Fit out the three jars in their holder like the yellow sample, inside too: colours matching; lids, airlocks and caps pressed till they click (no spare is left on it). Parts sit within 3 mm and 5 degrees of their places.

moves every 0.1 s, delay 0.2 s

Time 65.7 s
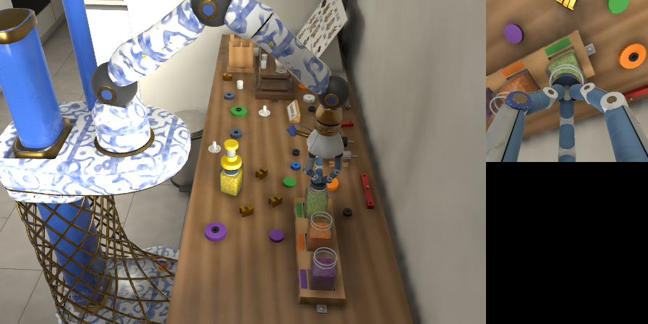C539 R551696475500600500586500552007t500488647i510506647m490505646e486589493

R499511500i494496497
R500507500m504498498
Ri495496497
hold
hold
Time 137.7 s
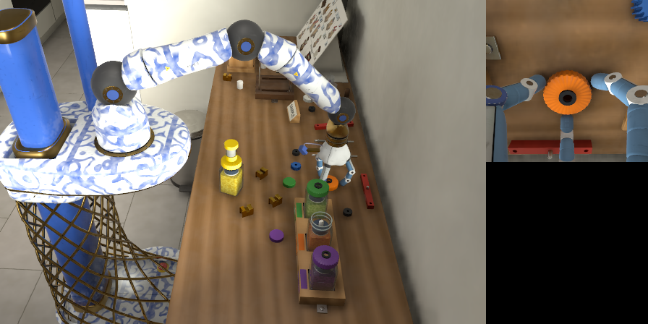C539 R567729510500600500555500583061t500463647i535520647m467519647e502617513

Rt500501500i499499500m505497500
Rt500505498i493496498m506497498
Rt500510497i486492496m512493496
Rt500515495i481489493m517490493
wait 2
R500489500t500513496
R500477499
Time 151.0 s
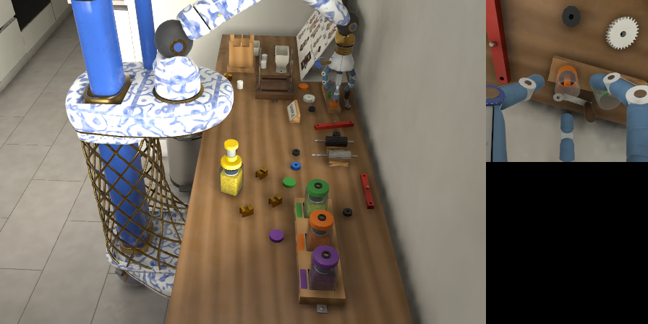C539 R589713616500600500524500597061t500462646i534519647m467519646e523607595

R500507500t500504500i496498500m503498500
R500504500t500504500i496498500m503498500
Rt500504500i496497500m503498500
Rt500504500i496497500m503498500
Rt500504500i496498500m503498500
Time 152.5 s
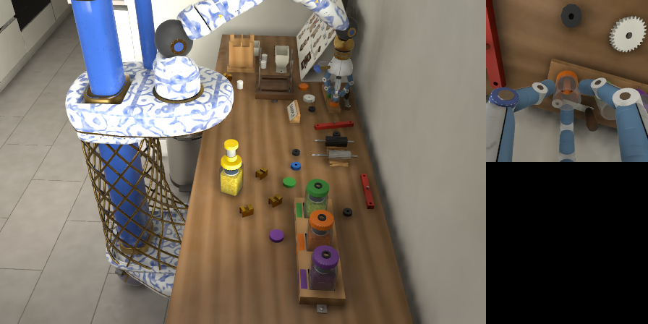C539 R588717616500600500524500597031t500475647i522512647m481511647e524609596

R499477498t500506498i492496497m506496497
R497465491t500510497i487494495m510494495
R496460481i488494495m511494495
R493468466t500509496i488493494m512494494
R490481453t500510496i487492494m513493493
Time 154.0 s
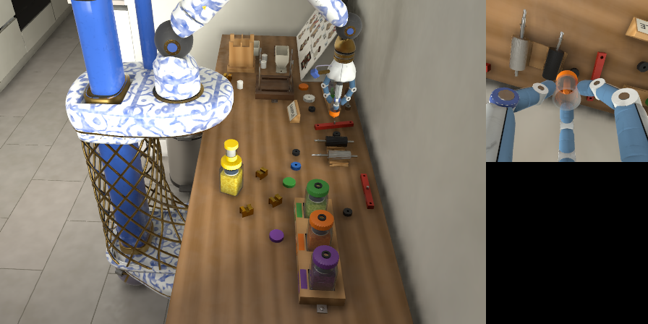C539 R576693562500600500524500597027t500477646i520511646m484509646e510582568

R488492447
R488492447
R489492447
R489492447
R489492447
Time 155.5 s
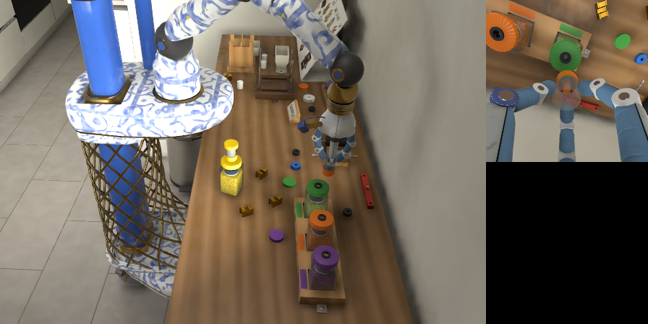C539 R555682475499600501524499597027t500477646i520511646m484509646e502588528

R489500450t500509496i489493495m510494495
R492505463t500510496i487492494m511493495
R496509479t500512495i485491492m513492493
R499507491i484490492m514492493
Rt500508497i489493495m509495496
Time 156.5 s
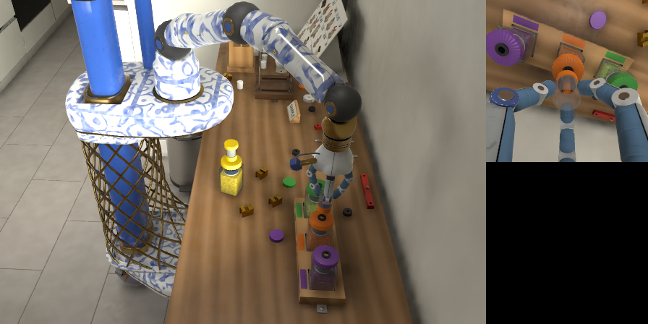C539 R549684446500600500524500597027t500477646i520511646m484510646e501606511

R500513501
R500512501
R500508500
hold
hold
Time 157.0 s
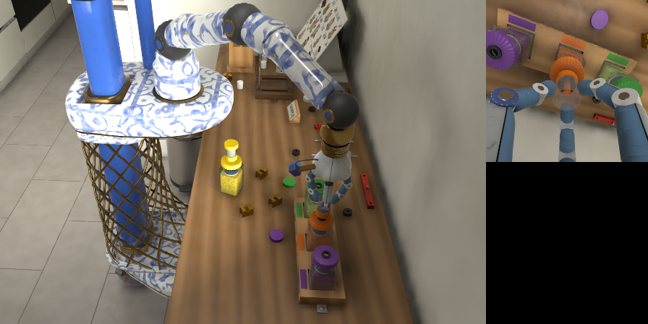C539 R549689447500600500524500597027t500477646i520511646m484510646e501606510

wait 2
R500500500t500512495i485491493m513492493
R500501500t500521489i474484484m524485484
Rt500530482i464479472m534480472
R500502500t500530482i464479471
R500506500
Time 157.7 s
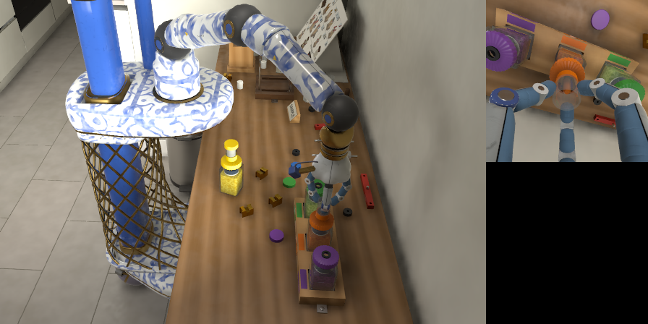C539 R549690447500600500524500597026t500477646i520511646m484509646e502607510

R500509500
R500514500t500533479i461476466m537478467
R500517500t500536476i458474461m540476462
R500517501t500538473i455474455m543475454
R500516501
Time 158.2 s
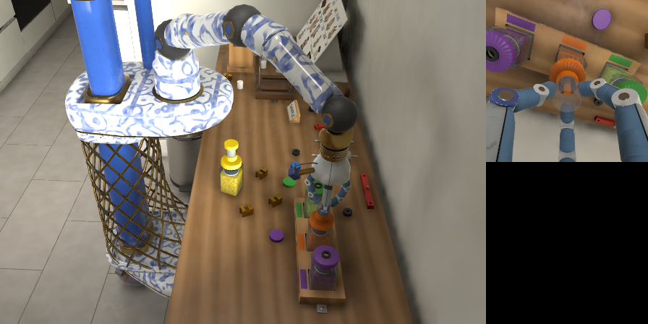C539 R549691446501600499524501597025t500478645i519511645m485509645e502607510

R500511500m542475455
R500507500
R500504500
R500500500
R500500500
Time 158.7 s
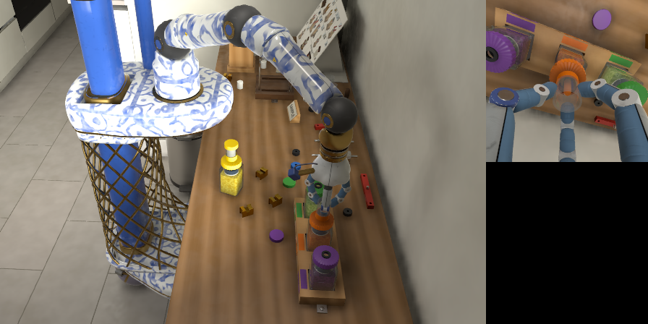C539 R549691447500600499524501597024t500479644i519512645m485509644e502608510

hold
Rt500535477i458475461m540476461
Rt500531481i462477468m536479468
Rt500523488i470482480m528483479
Rt500508497i488493495m511493495
R500502500t500500499i499500500m501500500
R500501500t500499500i500501500m500501500
Rt500499499i500501499m499501499
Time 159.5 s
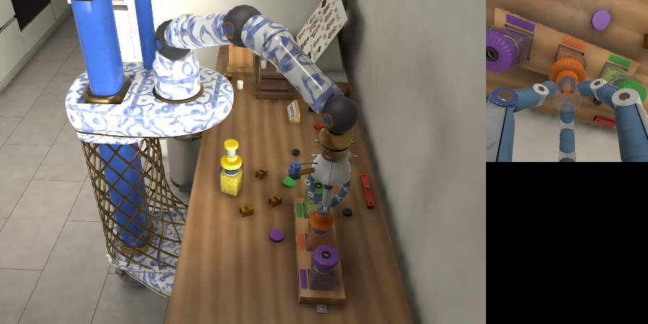C539 R549691447500600500524500597027t500477645i520512646m484510645e502607510

R500500500t500499499i501501499
R500498500t500495500i504502500m494503500
R500488500t500486502i511506501m484508501
R500477502t500484502i513507501m483509501
R501468510500499500500t500490501
R504466520
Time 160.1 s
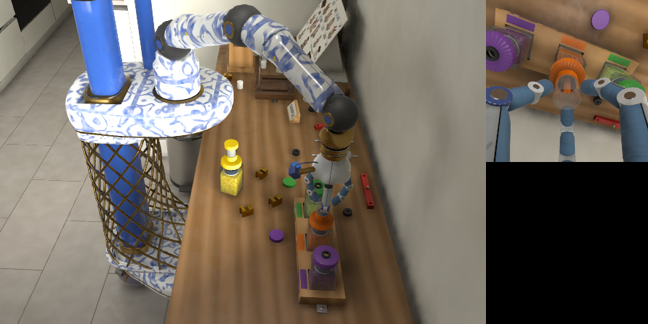C539 R549687447500600500524500597048t500466646i527517646m473515646e501605511

R507480535501499501500
R509498548501498501500
R510507553500498500500
R510508554500498500500e503477531
R511509554500498500500
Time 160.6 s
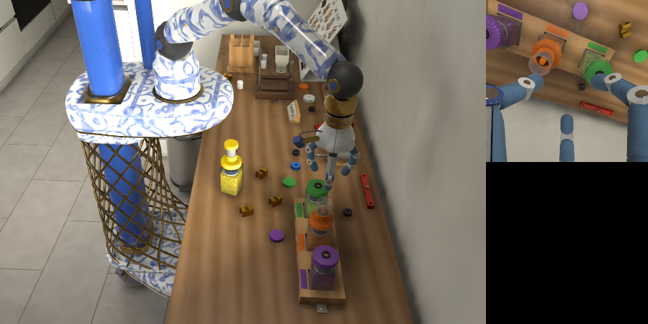C539 R552678464500600500521500598065t500460646i535520646m465520646e500590523

R511509554501498500500
R510508553501497500500
R510508553
R511509554500498501500
R511509554500498501500
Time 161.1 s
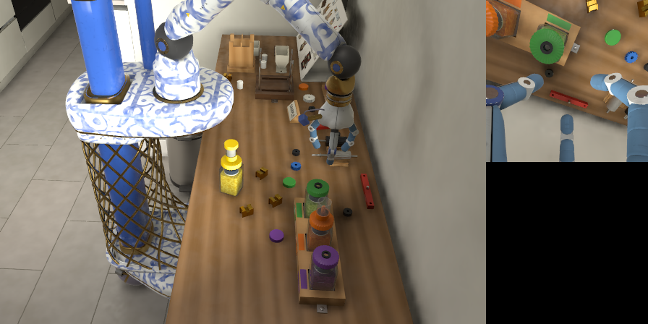C539 R559683493501600500517500599065t500460646i535521646m465520646e501581538

R511508553501497500500
R511508553
R511509554501498500500
R510509554500498500500
R510508554500498500500
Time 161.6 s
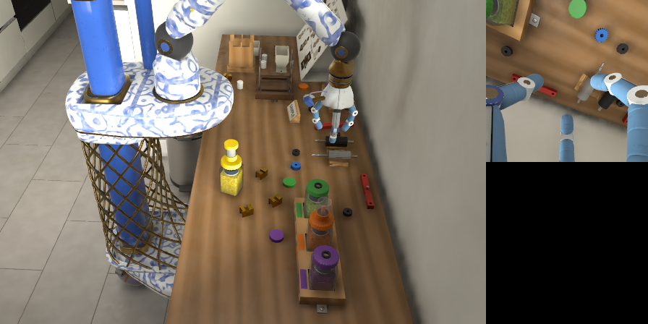C539 R565687519500600500513500599065t500460646i535521646m465520646e503579548

R510508554500497500500e509502525
R511509553e509504525
R511509553501498500500e509506524
R510508553501498500500
R510508554500498500500
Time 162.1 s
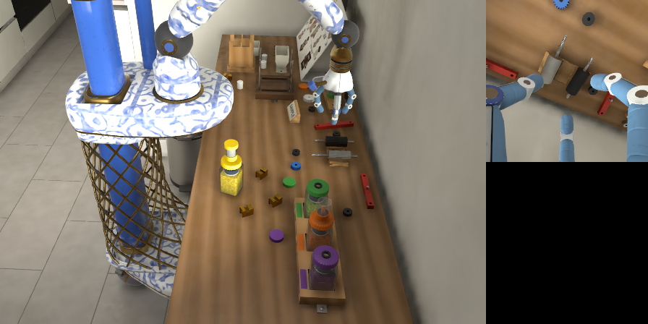C539 R571692549500600499509501600065t500460646i535521646m465520646e507580561

R511508554500497500500
R511508554
R510509554501498500500
R510509554501498499500
R511508553501498499500
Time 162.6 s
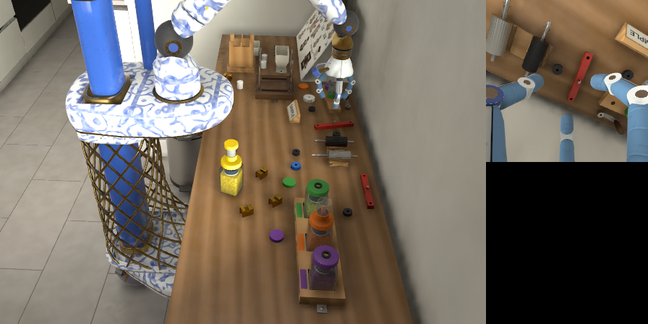C539 R578697581499600499505501600065t500460646i535521646m465520646e514586577

R511508553500497500500
R510509554500497500500
R510509554
R510508553501498499500
R510508550501498499500
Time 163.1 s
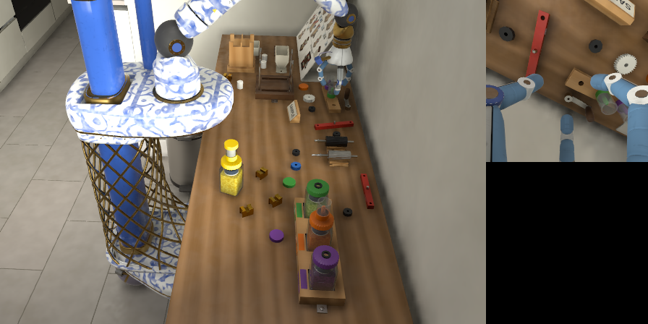C539 R584702607499600499501501600065t500460646i535521646m465520646e518595588

R507511536
R504514521500499500500
R502509509
hold
R500500500501500499500
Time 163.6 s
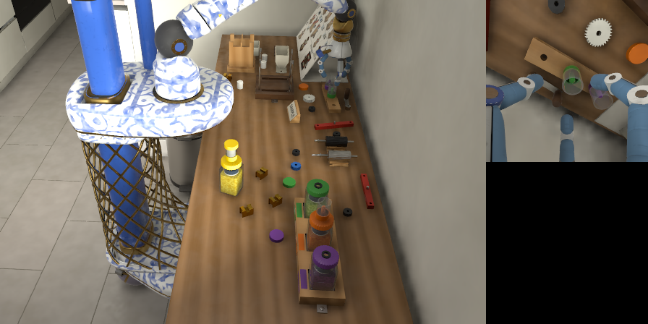C539 R588708629499600499498501600065t500460646i535521646m465520646e522609600

hold
hold
R499505501t500502500i498498500m502499500
R499510503t500504500i496497500m504498500
R499514503t500504500
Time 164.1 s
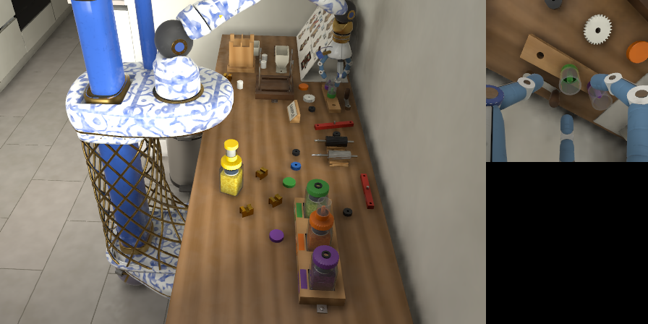C539 R589708630500600500498500600065t500460646i535521646m465520646e522609600

R500514502t500504500i496498500m504498500
R500514501t500504500i496498500m504498500
R500513501t500504500i496498500
R500507500t500504500i496498500m503498500
Rt500504500i496498500m503498500
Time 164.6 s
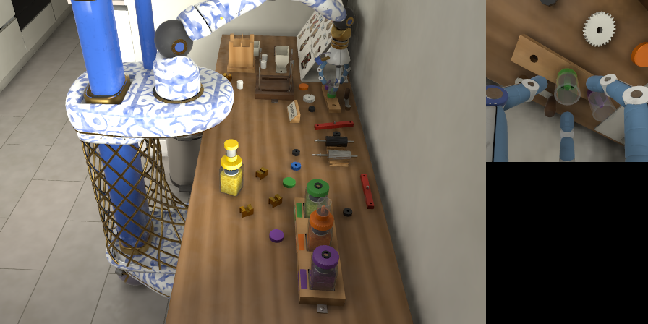C539 R588715631500600500498500600054t500465646i530517646m470518646e524613601

Rt500504500i496498500m503498500
Rt500504500i496498500m503498500
Rt500504500i496498500m503498500
Rt500504500i496498500m503498500
Rt500504500i497498500m503498500
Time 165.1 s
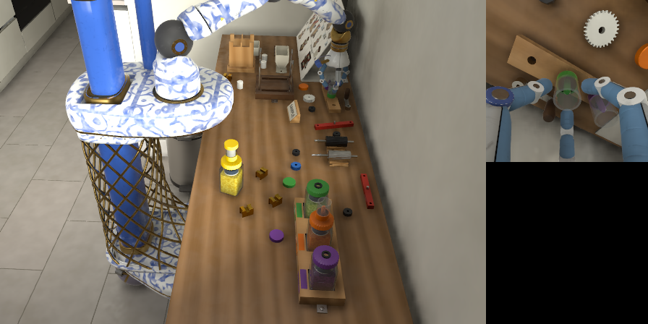C539 R588717631500600500498500600040t500472646i523514646m474515646e524614601

Rt500504500i497498500m503498500
Rt500504500i496497500m503498500
Rt500499500i501500500m503498500
Ri501500500m503498501
Rm503498501
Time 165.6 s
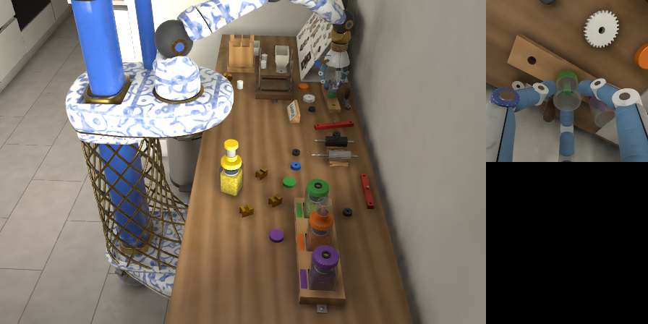C539 R588717631500600500498500600031t500477647i520512647m479512646e524614601

Rm504498500
Ri499499499m501499499
R499499500t500504498i494496497m505497497
R499490500t500507498i491495497m508496497
R499479497i491495497m508496497e494486500
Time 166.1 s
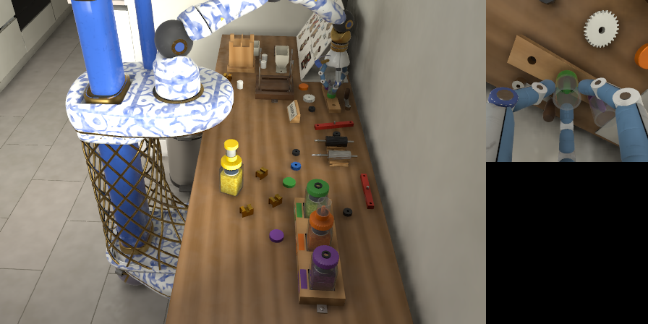C539 R588717631500600500498500600030t500476646i521512646m482510646e524614601

R497471484t500507498i490495496m509495496
R494468470500501500500t500508497i489493495m511494495
R491471459t500509496i488493494m512494494
R489478453500501501500t500510495i486492493m513493493
R489484450500502501500t500511495i485491492m515492492
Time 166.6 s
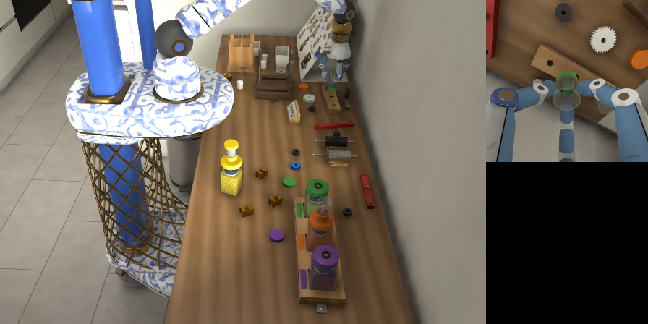C539 R586703620501600500499500600028t500477646i519511646m483509646e519599595

R489488448t500512495i484490492
R489491448499502500500
R489492448
R489493449499502501500
R489493448
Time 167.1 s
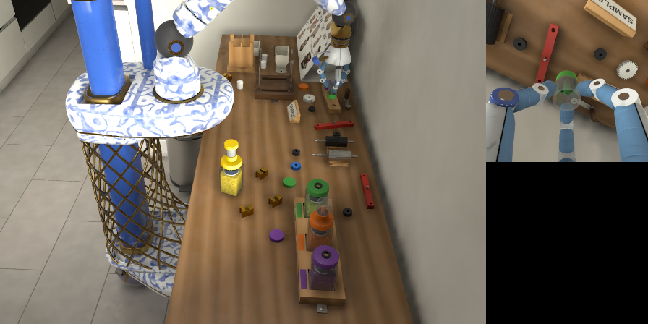C539 R579697592501600500502500600027t500477646i519511646m483509646e513586580

R488493448500502501500
R488492448
R489492448500502500500e490490481
R489493449e491492482
R489493449499501500500
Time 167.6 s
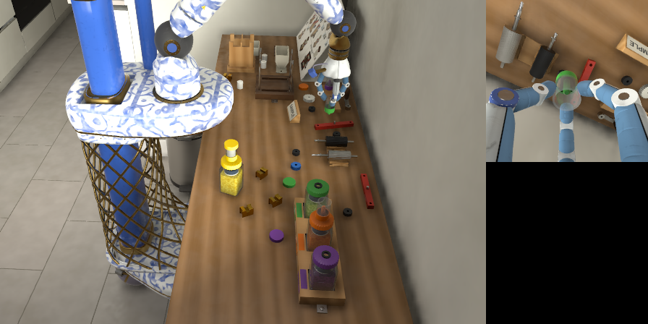C539 R572693564500600501505499600027t500477646i519511646m483509646e508580567

R488493448499502501500
R489492448
R489493449500502500500
R488493449
R488493448499502500500
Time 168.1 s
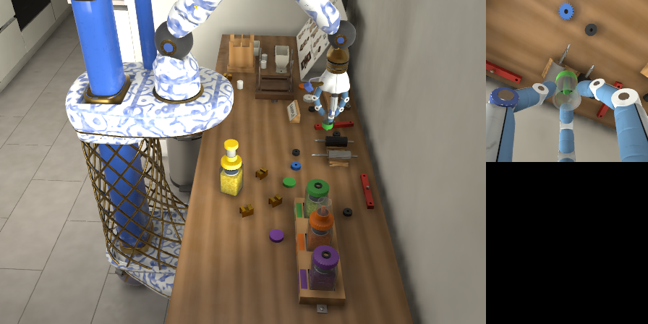C539 R566689539500600500508500600027t500477646i519511646m483509646e504577558

R489492448499502500500
R489493449
R488493448500502500500
R488493448
R488493449499502500500
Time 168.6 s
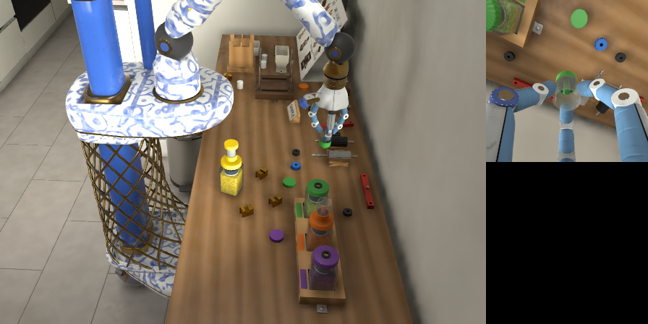C539 R558685508500600501511499599027t500477646i519511646m483509646e500578543

R489493449
R489493449500501500500
R489494452500502500500
R492501465
R496507480
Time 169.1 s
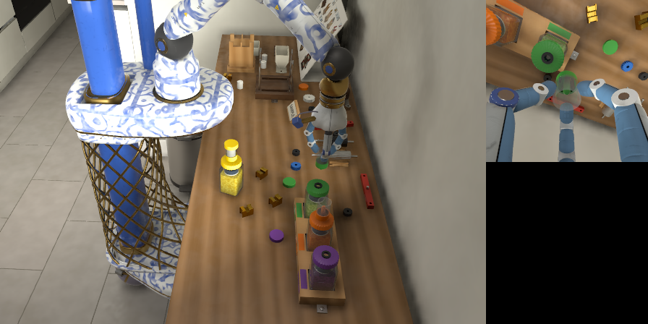C539 R552682483500600501514499599027t500477646i519511646m483509646e498582533

R498506491
Re503501502
hold
hold
R501505501
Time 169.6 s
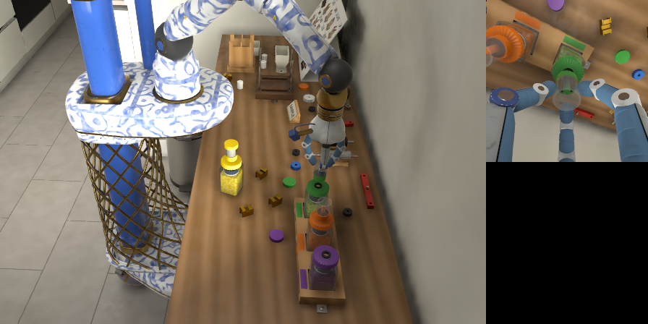C539 R550684475500600500515500599027t500477646i519511646m483509646e499586528

R501511502
R501514502
R500513501
R500508501
hold
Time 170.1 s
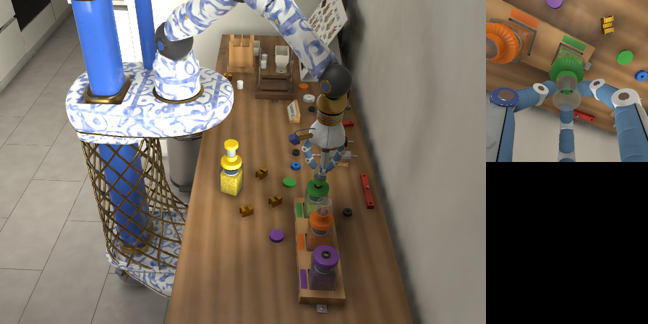C539 R551688476500600500515500599027t500477646i519511646m483509646e500587527

hold
hold
R500500500t500522489i472483481m527486481
Rt500535478i459475463m540478463
R500501500t500539472i455473453m544476454
R500502500t500539472
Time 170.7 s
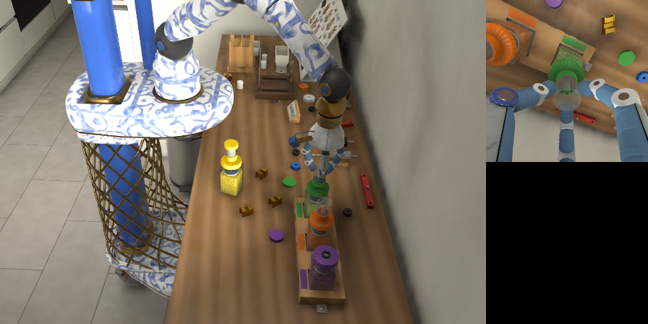C539 R551690476500600500515500599026t500477646i519511646m483509645e501588527

R500506500
R500510500i455473453
R500514500
R500517500i455474455m542475455
R500518501
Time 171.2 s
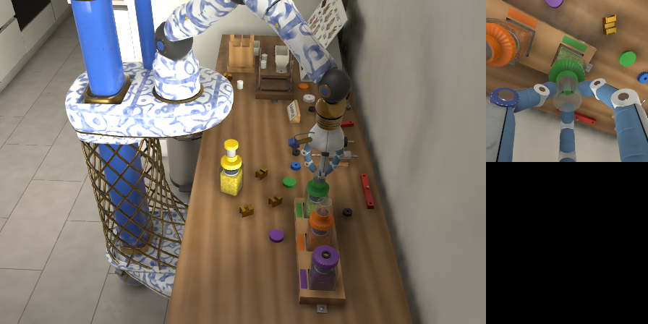C539 R551691476500600500515500599025t500479645i519511645m485509644e501588527

R500516501
R500512501
R500508501
R500504501
R500501501
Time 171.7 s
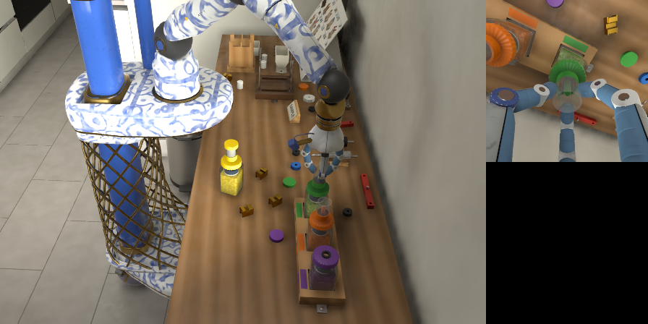C539 R551691476500600499515501599024t500479644i518512645m485509644e501588527

R500501501
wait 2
Rt500521489i473484482m526485482
R500502500t500499500i499500500m501500500
Ri500500501m500501500
R500501500t500499500i500501500m499501500
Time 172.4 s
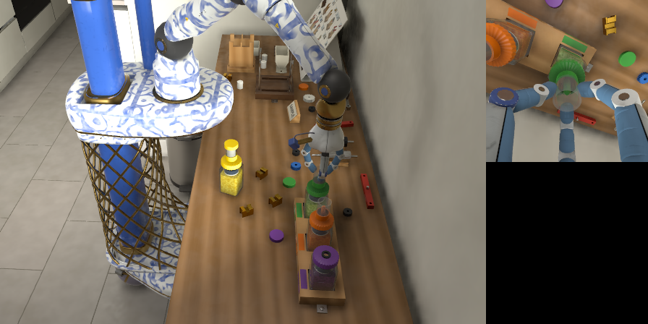C539 R551691476500600500515500599027t500477645i519512645m484509645e501588527

Rt500499500i500501500
R500499501t500499500i501501500m499501500
R500489501t500490501i508504500m489506501
R500477502t500482501i514507500m482510501
R501468509t500483501m485509501
R504467519t500493500m492505500
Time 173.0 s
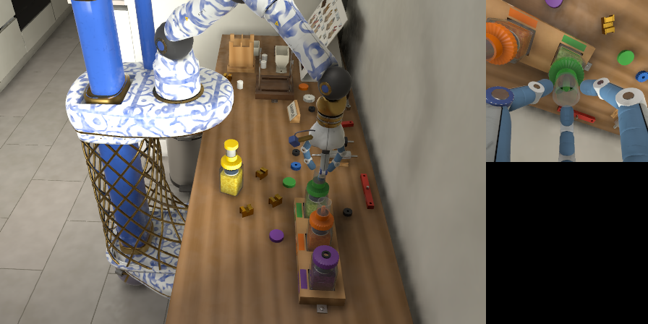C539 R551688476500600500515500599042t500469646i525515646m477513646e500587527

R507481535m497502500
R510499548t500502500
R511508553
R510509553
R510509553
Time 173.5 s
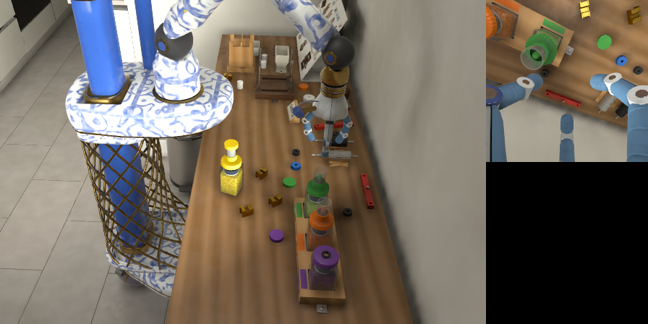C539 R555678493500600500515500599065t500459646i535520646m465520646e497579537

R511509554
R511509554
R511510553e507498524
R511509553
R511509554
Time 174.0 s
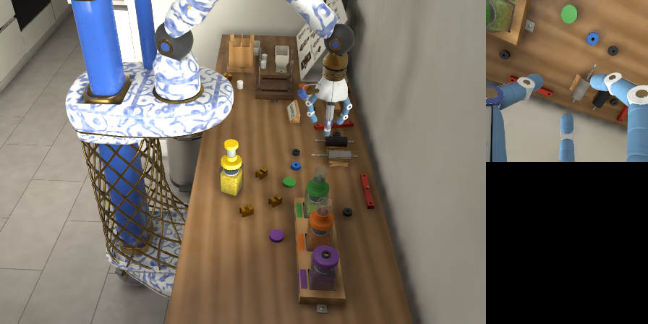C539 R561684525500600500515500599065t500459646i535520646m465520646e500575552

R510509553
R510509553
R511509553
R511509553
R511509553
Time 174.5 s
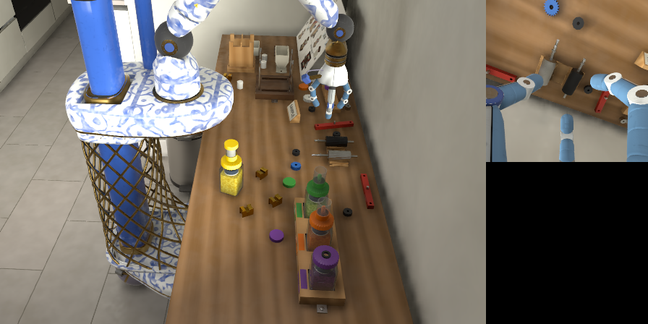C539 R567689551500600500515500599065t500459646i535520646m465520646e503576561

R510510553
R510509554
R510509553
R511509553
R511509553
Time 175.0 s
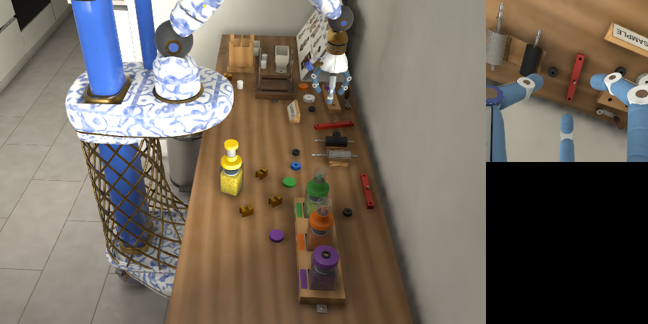C539 R574694583500600500515500599065t500459646i535520646m465520646e510582576

R510509553e510518529
R510509554e509520530
R510509554e509522529
R511509553
R511509553
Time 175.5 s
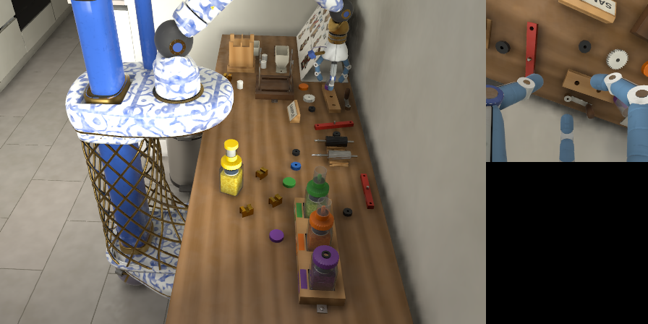C539 R580699609500600499515501599065t500459646i535520646m465520646e514590588

R510509553
R510509552
R510510549
R507513536
R504514521
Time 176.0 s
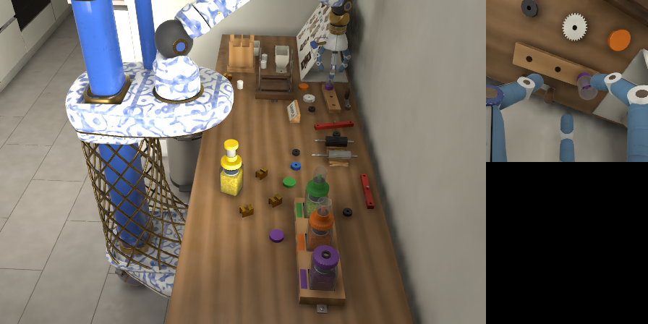C539 R586704638500600499515501599065t500459646i535520646m465520646e519606604

R502508509
hold
R501500500
hold
hold
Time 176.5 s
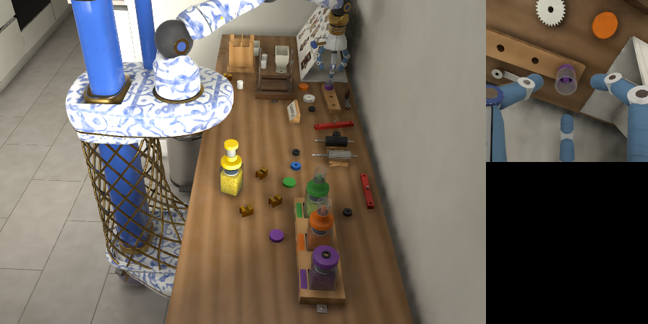C539 R588708646500600500515500599065t500459646i535520646m465520646e521617609

hold
hold
R500505500t500504500i496498500m504498500
R500511500
R501514499t500504500m504498500
R501514499t500504500i497498500m504498500
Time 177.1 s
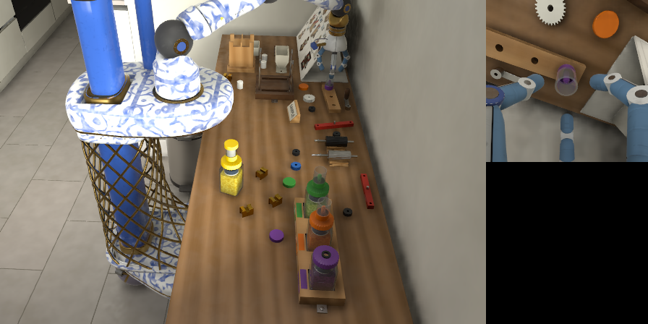C539 R588711646500600500515500599059t500462646i532519646m468519646e521619609

R500514500t500504500i497498500m504498500
R500512500t500504500i497498500m504498500
R500507499t500504500i497498500m504498500
R500502499t500504500i497498500m504498500
Rt500504500i497498500m504498500
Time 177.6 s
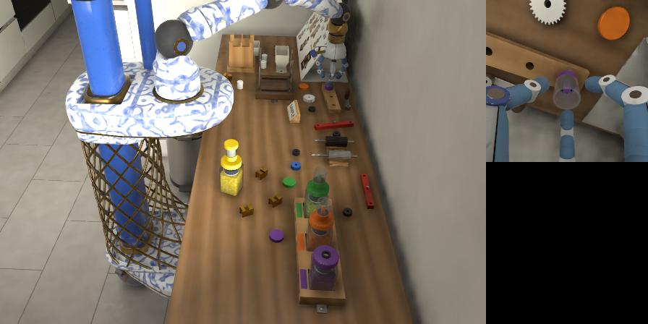C539 R589717646500600500515500599048t500468646i528516646m473516646e523623610

Rt500504500i497498500m504497500
Rt500504500i497498500m503497500
Rt500504500i497498500m504497500
Rt500504500i497498500m504498500
Rt500504500i497498500m504498500
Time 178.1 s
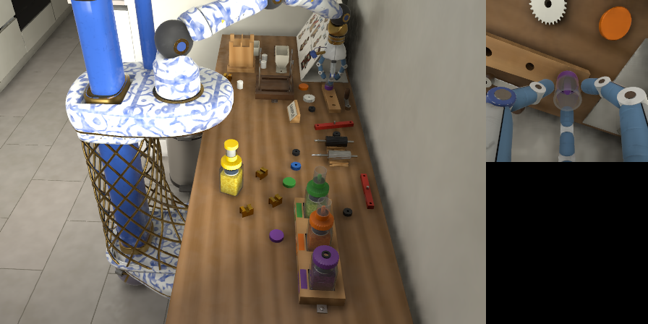C539 R589717646500600500515500599036t500475646i524514646m478512646e523623610

Rt500504500i497498500m504498500
Rt500499500i501500500m501500500
Rt500504498i494497498m506497497
Rt500509496i488493495m512493494
Rt500513495i484491493m515491492
hold
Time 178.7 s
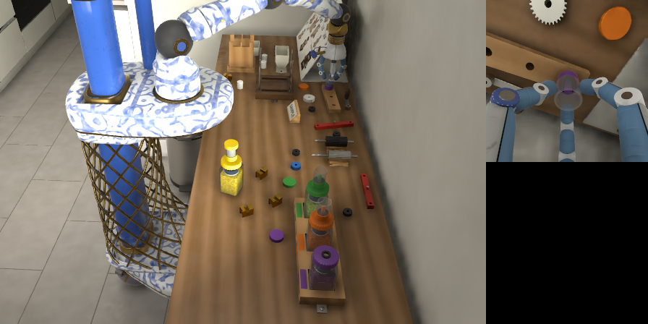C539 R589717646500600500515500599030t500477646i522512646m482511646e523623610

R500498500t500511495
R500490500
R500480500
R500467500
R500459500
